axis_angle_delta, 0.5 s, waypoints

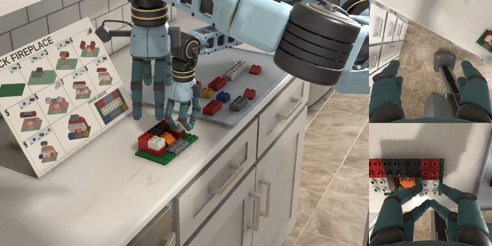R 442 -160 967, 1 0 -100, -47 -88 0, 25, tips 18 -21 130, 19 20 131, -19 5 130, -19 -5 131. L 452 291 1274, 0 0 -100, 0 -100 0, 112, tips 19 66 131, 19 -66 131, -19 -66 131, -19 66 131. Base. Camera 315 1206 1726, 8 -87 -48, -100 -8 -1

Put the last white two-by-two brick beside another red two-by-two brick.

right position: 0.2 0.0 -0.5; rotation: 0.19 0.81 -0.55 0.9; gripper: 1.0; thumb: 0.0 2.4 -1.1; index: 0.0 -3.8 -2.2; middle: 0.0 -3.5 -2.8; ring: 0.0 3.5 -2.8
left position: 0.0 0.0 0.0
base: 0.0 0.0 0.0
